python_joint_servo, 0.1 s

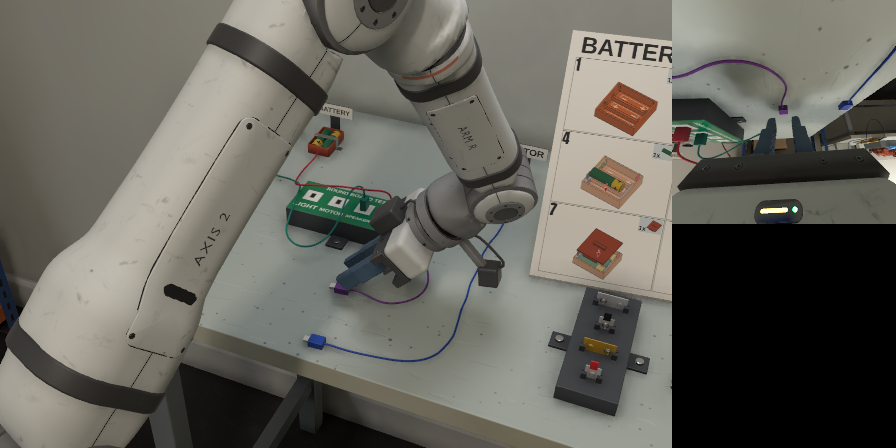R joints 45 41 106 43 66 -148, 478 -222 36, 21 67 -71, -95 30 0, 22. Torso joints 435. Camera -281 -212 680, 80 1 -60, 0 -100 -1
arm.servo_j([0.788, 0.713, 1.848, 0.759, 1.143, -2.584])
arm.gripper.move(0.022)
torso.move(0.435)

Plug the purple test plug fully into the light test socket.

arm.servo_j([0.783, 0.739, 1.854, 0.776, 1.116, -2.604])
